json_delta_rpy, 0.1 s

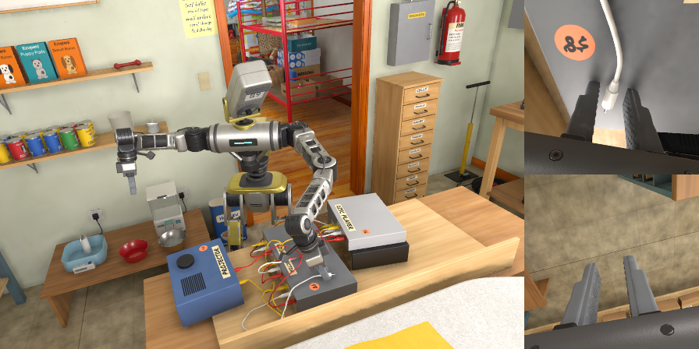R 342 -401 270, 16 -5 -99, 88 45 12, 24. L 592 311 98, -5 36 -93, -99 -15 -1, 25. Base. Camera 1423 295 897, -87 -15 -47, -12 99 -10

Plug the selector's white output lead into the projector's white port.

{"left": {"position": {"x": 0.1, "y": -0.1, "z": 0.5}}}
